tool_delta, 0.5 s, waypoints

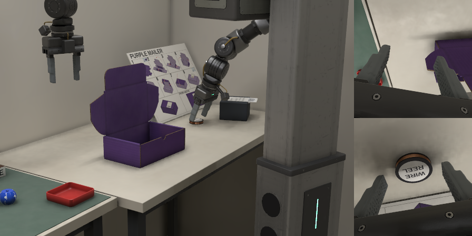R 86 510 2023, -31 93 20, -55 0 -84, 80. L -329 281 1565, 0 100 0, 80 0 60, 65. Base. Camera 540, 0 25 97, 100 0 0

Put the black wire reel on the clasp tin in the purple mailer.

R500500515500499500500 L500500500 B500500500
